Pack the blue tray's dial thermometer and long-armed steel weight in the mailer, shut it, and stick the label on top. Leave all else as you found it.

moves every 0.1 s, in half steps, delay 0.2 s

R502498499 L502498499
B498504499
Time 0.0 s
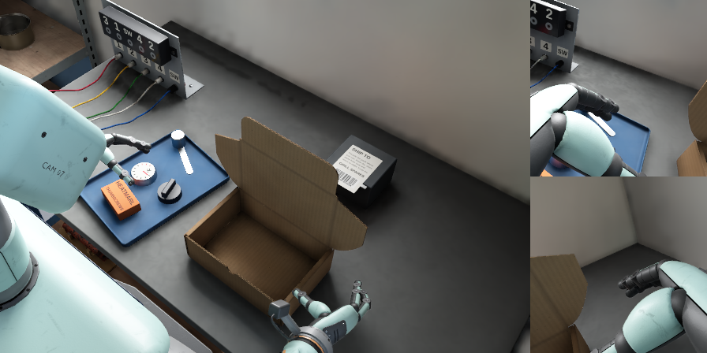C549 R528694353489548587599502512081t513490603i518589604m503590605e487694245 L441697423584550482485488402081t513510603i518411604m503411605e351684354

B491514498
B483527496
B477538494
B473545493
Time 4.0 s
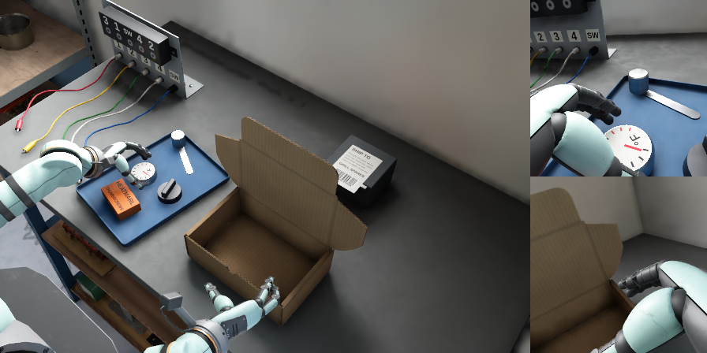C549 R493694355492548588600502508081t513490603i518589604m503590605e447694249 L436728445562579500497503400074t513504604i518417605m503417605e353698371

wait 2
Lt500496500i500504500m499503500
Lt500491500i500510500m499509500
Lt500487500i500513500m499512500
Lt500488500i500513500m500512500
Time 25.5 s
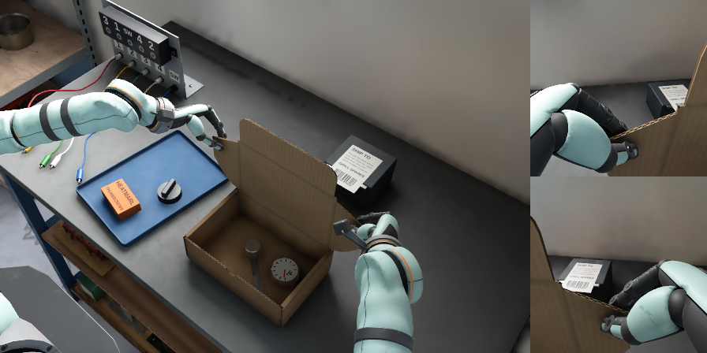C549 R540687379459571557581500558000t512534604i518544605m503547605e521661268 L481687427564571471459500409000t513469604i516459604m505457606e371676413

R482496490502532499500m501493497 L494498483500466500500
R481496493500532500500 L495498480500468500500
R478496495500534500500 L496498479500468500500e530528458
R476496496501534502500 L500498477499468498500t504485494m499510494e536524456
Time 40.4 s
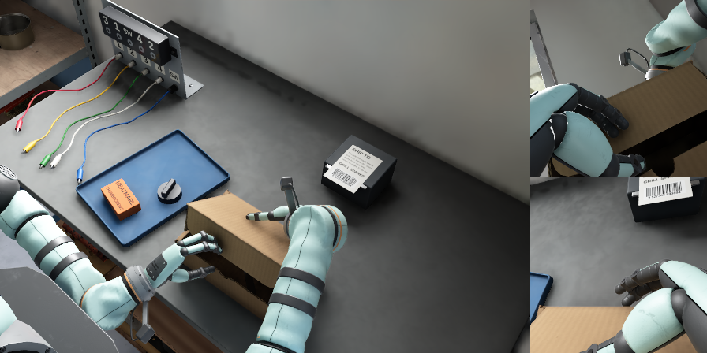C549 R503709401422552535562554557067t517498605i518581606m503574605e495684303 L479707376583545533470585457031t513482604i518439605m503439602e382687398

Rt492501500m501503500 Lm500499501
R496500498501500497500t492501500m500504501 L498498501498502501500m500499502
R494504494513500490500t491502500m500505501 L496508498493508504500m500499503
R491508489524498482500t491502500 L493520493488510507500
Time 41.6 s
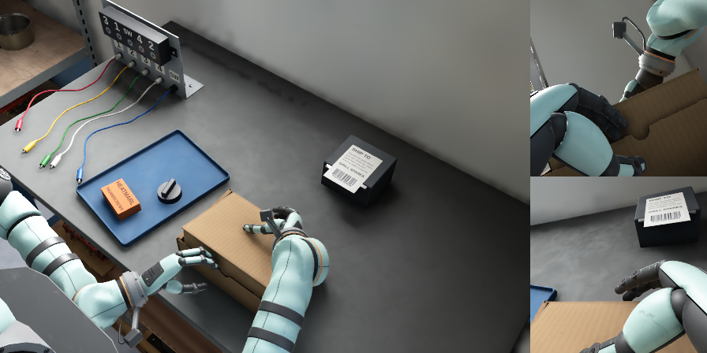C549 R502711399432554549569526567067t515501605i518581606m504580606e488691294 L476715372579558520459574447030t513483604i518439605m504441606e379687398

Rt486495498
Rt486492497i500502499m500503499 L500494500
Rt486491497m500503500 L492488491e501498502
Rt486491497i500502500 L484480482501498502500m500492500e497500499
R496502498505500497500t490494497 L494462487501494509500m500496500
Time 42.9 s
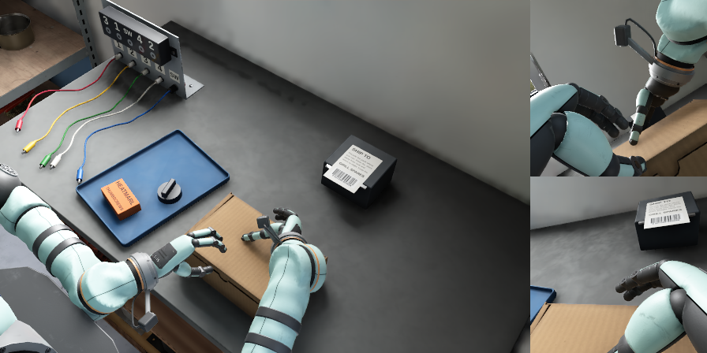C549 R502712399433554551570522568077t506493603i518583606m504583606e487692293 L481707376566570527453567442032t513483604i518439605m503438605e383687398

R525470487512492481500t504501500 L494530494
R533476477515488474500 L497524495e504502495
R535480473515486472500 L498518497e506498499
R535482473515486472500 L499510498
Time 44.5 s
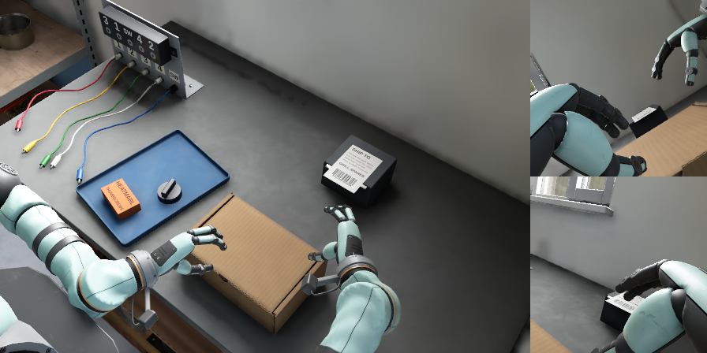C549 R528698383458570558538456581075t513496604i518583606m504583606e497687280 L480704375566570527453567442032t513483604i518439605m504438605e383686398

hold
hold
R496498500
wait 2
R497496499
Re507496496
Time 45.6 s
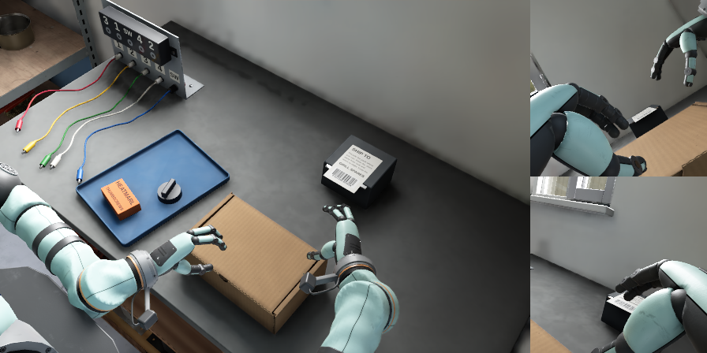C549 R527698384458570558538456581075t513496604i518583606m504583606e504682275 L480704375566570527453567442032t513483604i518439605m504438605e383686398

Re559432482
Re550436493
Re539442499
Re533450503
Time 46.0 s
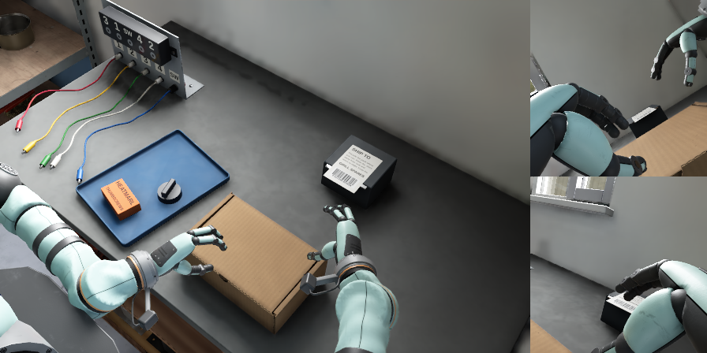C549 R527698384459570558538456581075t513496604i518583606m504583606e517667270 L480704375566570527453567442032t513483604i518439605m504438605e383686398

Re525456506
R497498507499502498500t500504500i500497500m500497500e519466512 L497496507498502501500t500496500i500504500m500503500
R500502526497512488500t500510500i500492500m500491500 L496494531493508500500t500495500i500505500m500505500
R500506545499520479500t500512500i500489500m500489500 L491494553488514500500
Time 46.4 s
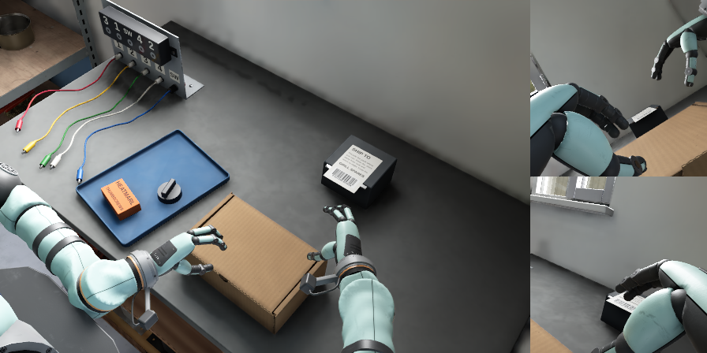C549 R528698384459571558539456581073t513497604i518582606m504583606e523657272 L480704376566570527453567442031t513482604i518439605m504438605e383686399

R499504555500522477500t500512500i500490500m500489500 L488494564486516500500t500499500i500501500m500502500
R499504555499522475500t500512500i500490500m500488500 L490492563484516501500t500495499i500503499m500501500e471444567
R501504551499524475500t500512500i500490500m500488500 L490492560484516501500t500499500i500501500m500502500e475438562
R503506550497524476500t500510500i500489500m500489500 L490492560487516501500t500495499i500504500e474438556
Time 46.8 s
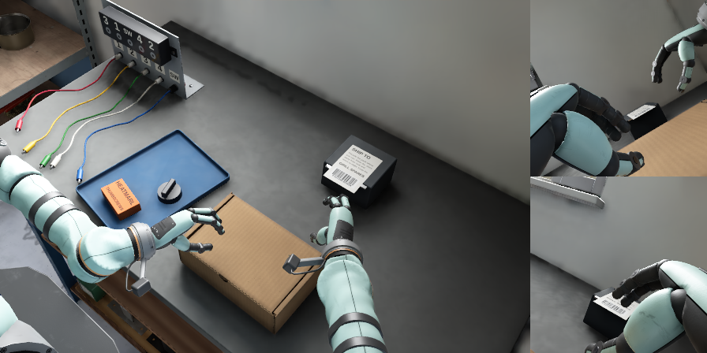C549 R529700395481576562543450575047t513510605i518570606m504570606e527651283 L479703388568572512446560441023t513478604i518443605m504442605e376676413

R503506550497524476500t500502499i500498499m500498499 L490492560487514501500t501490497i500507498m500504499e471440548
R503506550499524475500t500498500i500498500m500499500 L490492560486514500500t500501500i500499500m500500501e473444543
R504508552499524475500t500502500i500497500m500498500 L490492560486516500500m500500501
R504512552498524478500t500506499i500493499m500496499e469528567 L490494560487516501500t499506502m500499501
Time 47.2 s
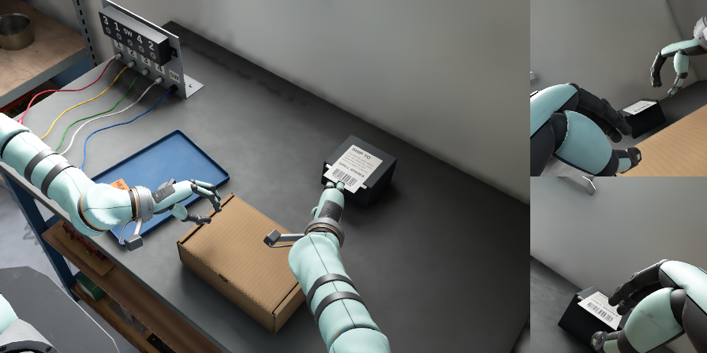C549 R531703406506578562546443568033t513517604i518563605m504562605e526648298 L477702401568573496439554442011t514471603i518449604m504445605e370663423

R506512548498524478500t500499500i500498500m500499500 L490494560485516502500i500498501
R510518543499524475500t500501500i500498500m500499500 L492494559484516501500
R516524537499524475500t500505500i500496500m500498500 L492492559486516500500
R516524530499522479500t500502500i499500500m500499500 L493492549488514500500
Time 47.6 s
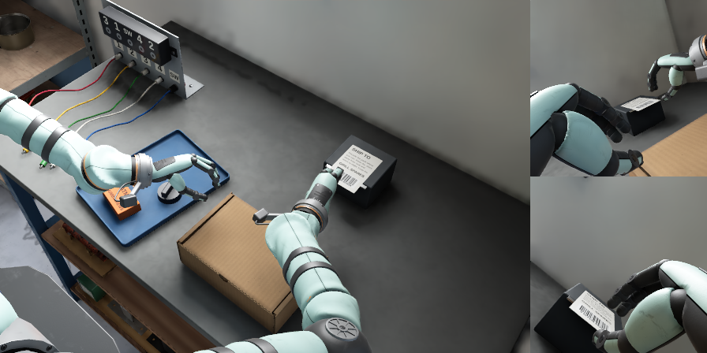C549 R534707417531576557547436561028t513518604i518558605m504560605e518654312 L475701414566572479432547444020t513477605i518444605m504444606e364654428

R508514514500512488500i500501500 L495496526493508500500
hold
hold
hold
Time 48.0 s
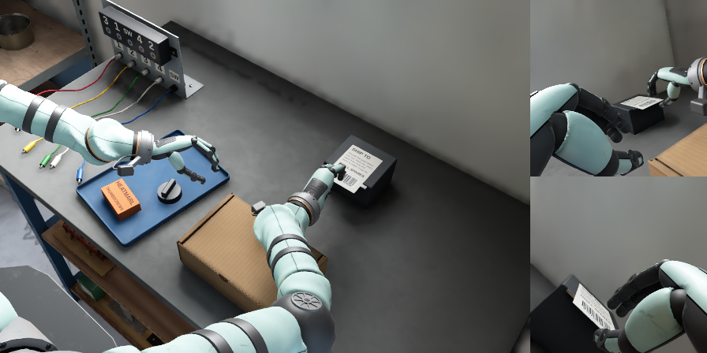C549 R536710421543573553546431557025t513521604i518558605m504558605e512658319 L474701421565570471428544446020t513477605i518444606m504444606e362653429

L501496497
hold
R502496499
L501496497
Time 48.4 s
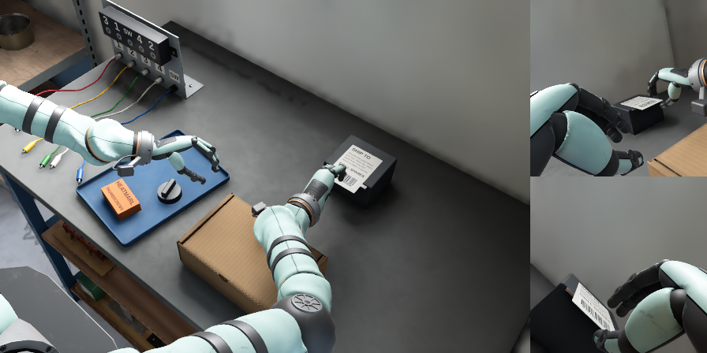C549 R536710421543573553546432557025t513520604i518558605m504558605e512658319 L474701421565570471428544446020t513477605i518444606m504444606e362653429

hold
hold
R500498496
hold
R505504504
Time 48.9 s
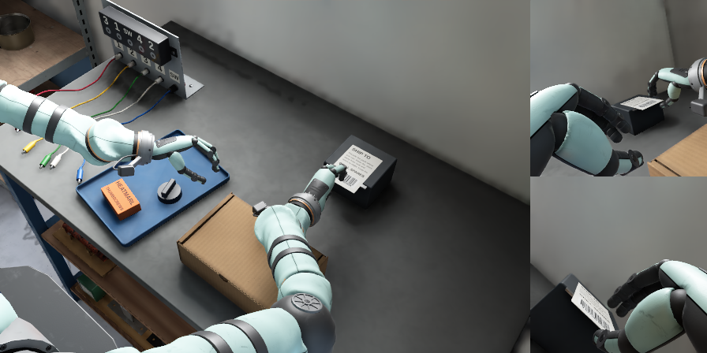C549 R537710421543573553546432557025t513520604i518558605m504558605e512658319 L475701421565570471428544446020t513477605i518444606m504444606e362653429

R511514514
R517514520
R519506523
R514500515
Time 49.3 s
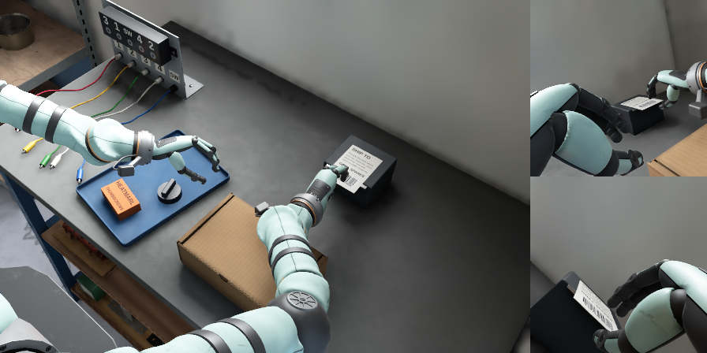C549 R539713423543573553546432557025t513520604i518558605m504558605e508660323 L475701421565570471428544446020t513477605i518444606m504444606e362653429

R505496504
hold
hold
hold
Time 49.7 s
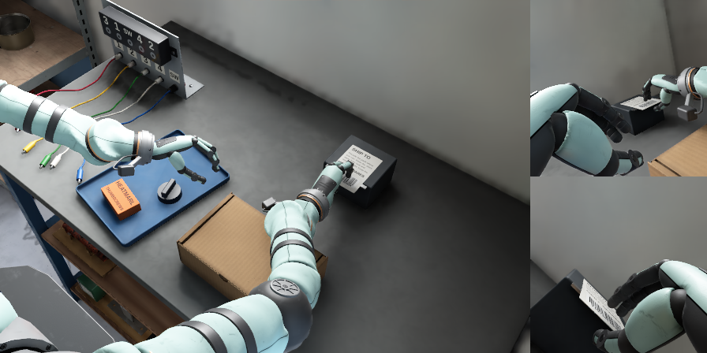C549 R541713426543573553546432557025t513520604i518558605m504558605e505660326 L475701421565570471428544446020t513477605i518444606m504444606e362653429

hold
Rt500503500i500496500m500496500
Rt500504500i500495500m500495500
Ri500495500
Rt500504500i500494500m500495500
Ri500494500m500495500
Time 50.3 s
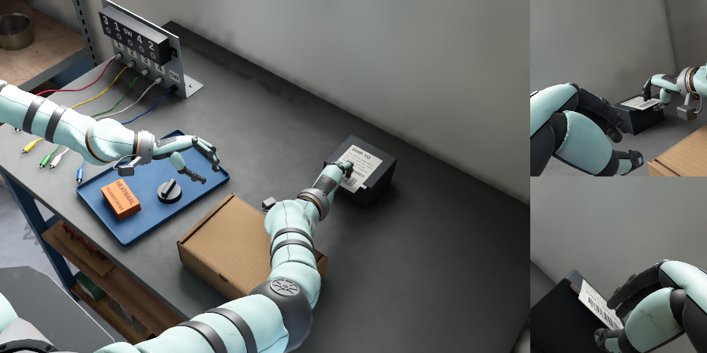C549 R541713426543573553546432557019t513523604i518555605m504555605e505660326 L475701421565570471428544446020t513477605i518444606m504444606e362653429

Rt500503500i500494500m500495500
Rt500503500i500494500m500495500
Rt500504500i500494500m500495500
Ri500494499m500495500
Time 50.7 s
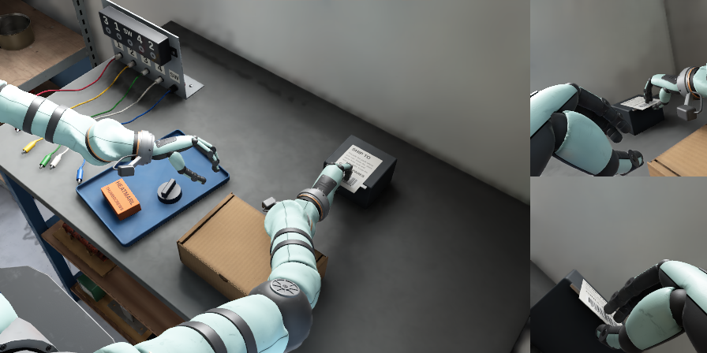C549 R541713426543573553546432557010t513526604i518548606m504549605e505660326 L475701421565570471428544446020t513477605i518444606m504444606e362653429

Rt500504500i500495499m500495500
Rt500505500i500499499m500499500
Rt500507498i499495498m500498498
R501494497t501508497i499495498m500498498
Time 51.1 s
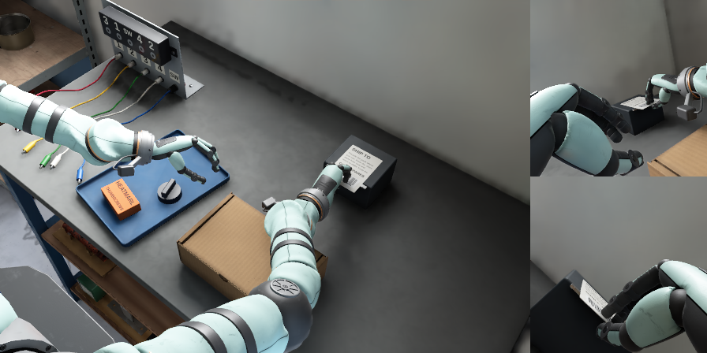C549 R541713426543573553546431557005t513527605i518544606m504545606e505660326 L475701421565570471428544446020t513477605i518444606m504444606e362653429

R502482499t501509497i499492498m500495498
R504470502
R505458504t500508498i499492497
R506446506t501508498i499492497
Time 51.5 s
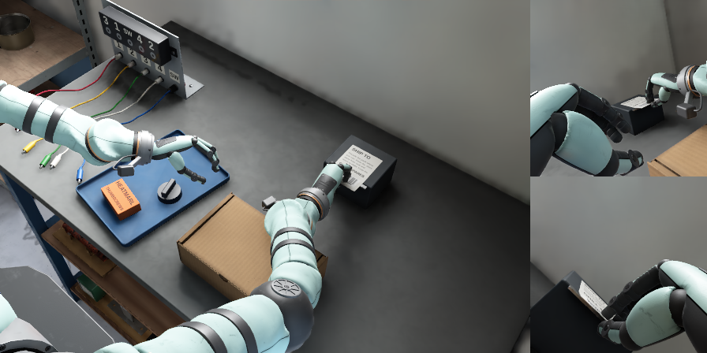C549 R541711427543573553546432557000t513531604i518543606m504543605e507659325 L475701421565570471428544446020t513477605i518444606m504444606e362653429

R507438507t501509497i499491496m500497499
R506434506t501510496
R501432502t501511496i499491496m500496498e524458497
R494434494t501512496i499491496m500495498
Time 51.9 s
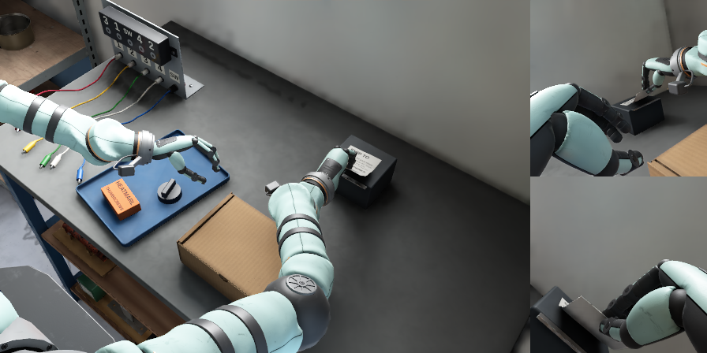C549 R543700429543573553546432557000t513532604i517540605m503542605e512652324 L475701421565570471428544446020t513477605i518444606m504444606e362653429

R475446475t501513495i499490495m501495497
R453462454500498500500
R434478440t502515494i500488494m501495497
R424494432500496500500
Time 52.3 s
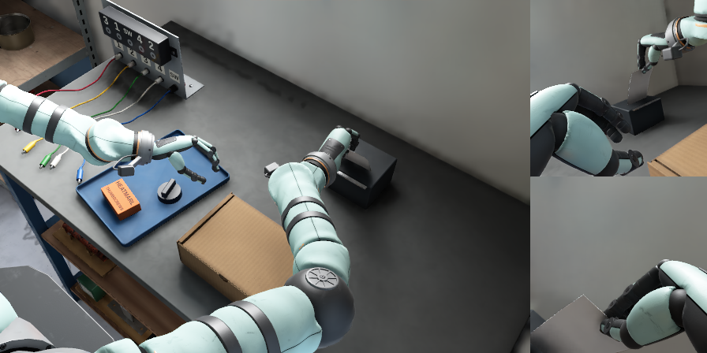C549 R540688426543573553546432557000t512533604i515540605m504541605e519644318 L475701421565570471428544446020t513477605i518444606m504444606e362653429

R422500431500496500500t502516494i501486494m500495497e519498462
R422502431500496500500t502517493m500494497e514500470
R420502432500496500500e509504473
R421500434500496500500e506508475
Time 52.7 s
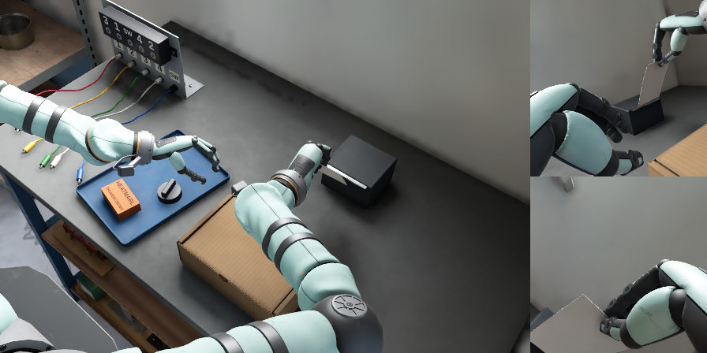C549 R523686411542573554544432558000t513533604i517540605m504541604e524644309 L475701420565570471428544446020t513477605i518444606m504444606e362653429

R422500431500496500500e503512479
R424504432500496500500e499518484
R435512437e496524486
R451514448e495524489
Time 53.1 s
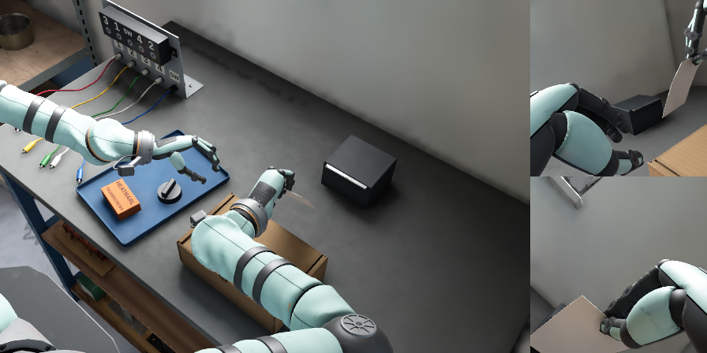C549 R506687396540573555542432560000t512533604i517540605m504541605e525646304 L475701421565570471428544446020t513477605i518444606m504444606e362653429

R474508469
hold
hold
hold
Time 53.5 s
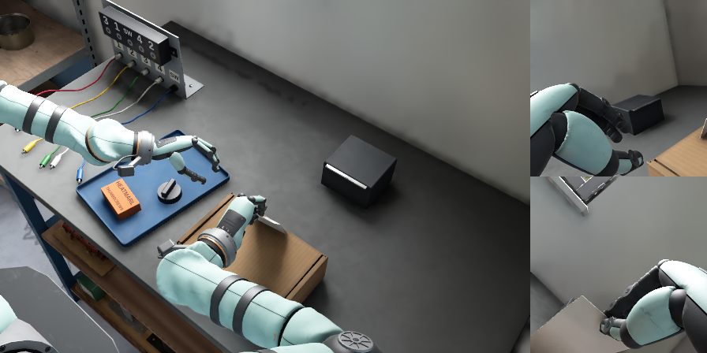C549 R498689388540573556542432560000t512533604i517540605m504541605e524649303 L475700420565570471428544446020t513477605i518444606m504444606e362653429

hold
R493508493t502518493m500493496 L519500481
R487518487 L541504463e549502500
R480530475 L549506458
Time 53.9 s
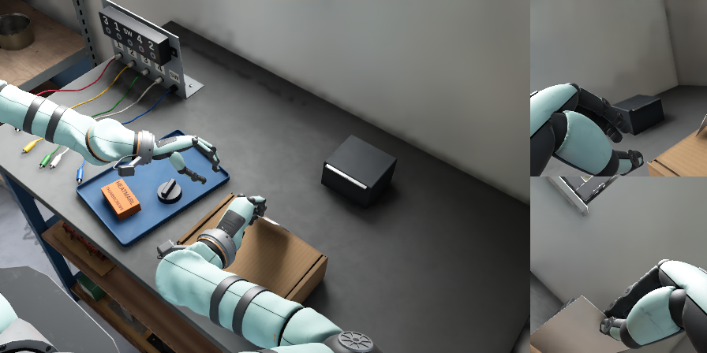C549 R498690388540573556542432560000t512533604i517540605m504541605e524650303 L475701420565570471428544446020t513477605i518444606m504444606e364654428

R474538466 L549504458
R475540468 L547504459
R481536477 L546504460
R487532482 L546504460e557508486
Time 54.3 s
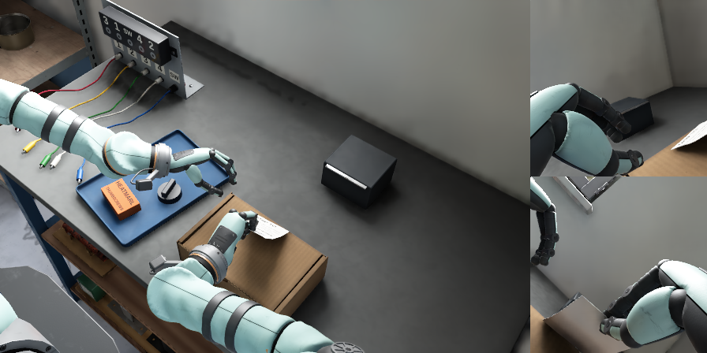C549 R494697382540573555542432560000t512533604i517540605m504541604e521657300 L486702412565570471428544446020t513477605i518444606m504444606e376656427

R490528487 L547506459
R493526493 L547506459
R494522494 L544506461
R497520495 L537516465
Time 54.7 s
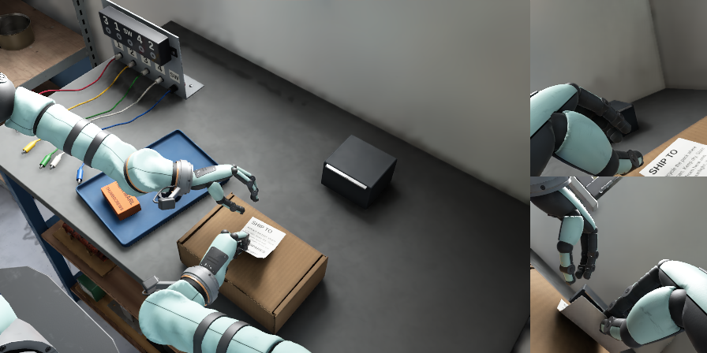C549 R491705379540573556542432560000t512533604i517540605m504541604e519662299 L497704403565570471428544446020t513477605i518444606m504444606e387658423

R498516497 L530526472e536522471
L516528483
R497500499 L503522493
L499512498
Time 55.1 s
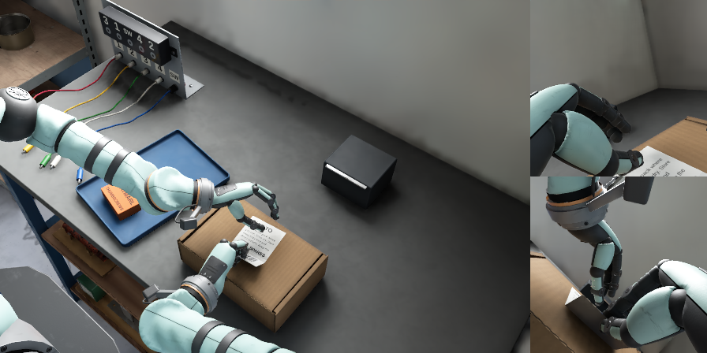C549 R491709379540573556542432560000t512532604i517540605m504541604e518663299 L505709396565570471428544446020t513477605i518444606m504444606e394663417

L498504501
L500492500t497504501
L498480497t496505501
L488474489t496505501
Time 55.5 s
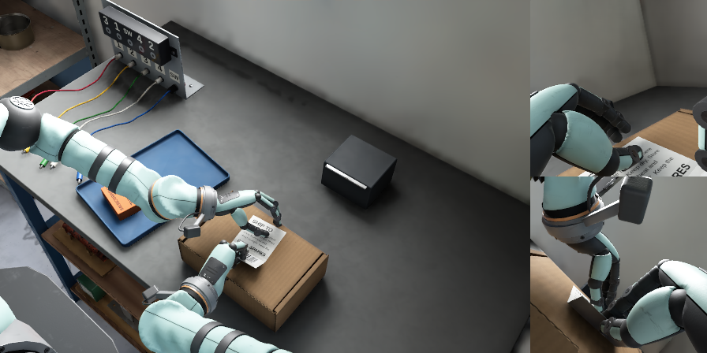C549 R491709379540573556542432560000t512532604i517540605m504541604e518663299 L505711396565570471428544446017t515474604i518444606m504444606e395664417

L479480478t499501500
L476494473
L477508474t501499500e492510498
L485518483t501499500
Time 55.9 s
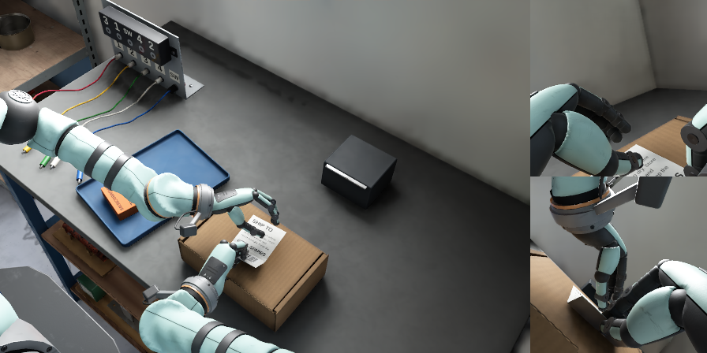C549 R491709379540573556542432560000t512532604i517540605m504541604e518663299 L502708393565570471428544446021t512478605i518444606m504444606e392663418

L493522493
L498514497
hold
Lt497505501
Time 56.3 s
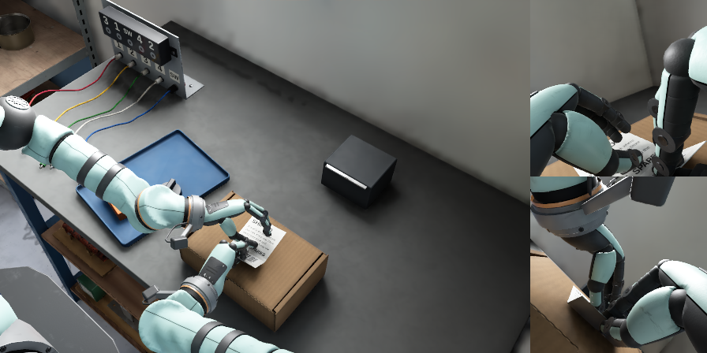C549 R491709379540573556542432560000t512532604i517540605m504541604e518664299 L500711390565570471428544446017t515474604i518444606m504444606e391666417

Lt496506501
Rt502514495i499491496m500495497 Lt495507501
R500496500t501505499i500497499m500498499 Lt495508501
R500492500t500499500i500501500m500501500e501492506 Lt494509501
R500490500t500499500m500502500 Lt494510501
R499490498t500498500i500502501m500502500 Lt493510502
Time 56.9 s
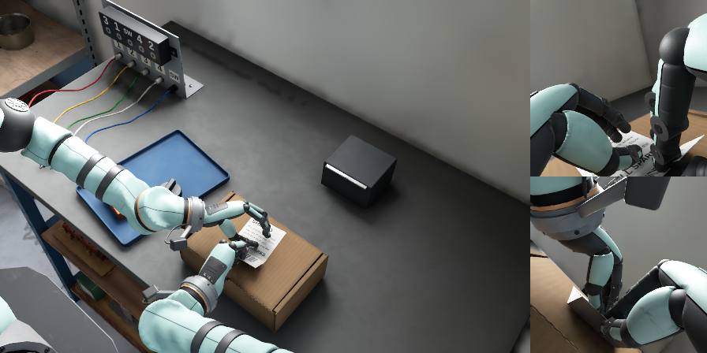C549 R491709379540573556542432560000t512531605i516540605m505541604e518663299 L500712390565570471428544446016t515473604i518444606m504444606e391666417

R498490497t500498499i500504501m500503500 Lt493510502
R497488495t500496499i500505499m500507500 Lt492511502
R493488493t501492499i501515501m500511501 Lt491511501
R490486487t501492499i501514501m499510501
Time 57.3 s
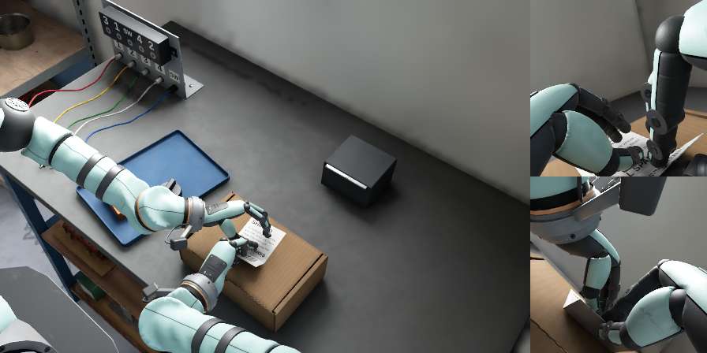C549 R491707379540573556542432560004t512526605i516541605m504544604e519662299 L500711390565570471428544446019t516475604i518444606m504444606e391665417

R484482482t502494499i501511501 Lt488509500
R479478478
R476472473t502500499 Lt485506500
R477466470t501503500m500501500 L499504503t484505500
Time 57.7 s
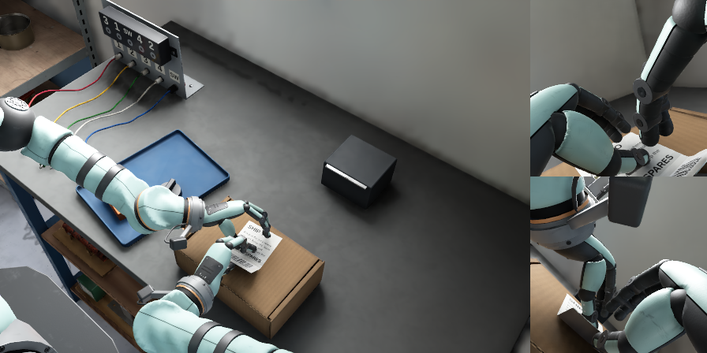C549 R488705376540573556542432560025t512516604i517554606m504554605e519663298 L500711389565570470428543446023t519480605i518444606m504444606e391665417

R500476474503500501500t500505500 L500488500t484506499
R523488481t499506501 L501470502t486508499
R533492482503502501500e521474480 L499464498
R532492480503502501500 L492466491t503499500
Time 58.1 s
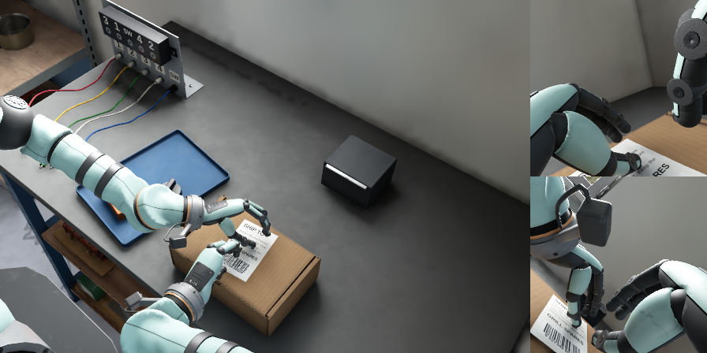C549 R488700370539573557542431559021t513521604i517554605m504555605e520661293 L500708390565571471428543446025t504481604i518444606m504444606e391664418

R530492479503502501500 L479476478t509495501e495488510
R530492479503502501500 L470486467t510494501
R532492480503502501500 L470504462
R532492480504502502500 L473522468t504497500
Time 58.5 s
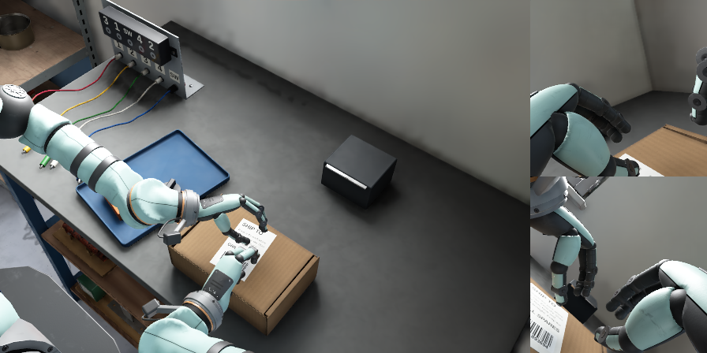C549 R496699366539572558544430557018t513524605i517554605m504555605e524656288 L496704386565570471428544446023t509480605i518444606m504444606e390661420

R532494480 L483530480
R533492482503500501500 L492532491
R532492483503502501500 L498526497e501510490
R529494482503502501500 L497518499
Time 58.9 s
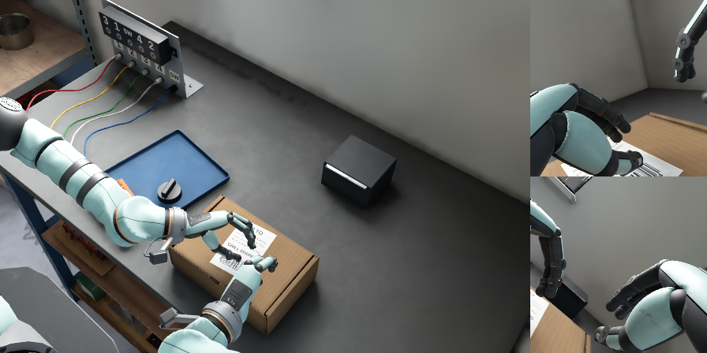C549 R503698362539571559545430555018t513524605i517554605m504555605e527650281 L493710381565570471428544446020t513477605i518444606m504444606e387668417

R516496488 L497510499
R504496495 Lt497504501
Lt496507501
Lt495508502
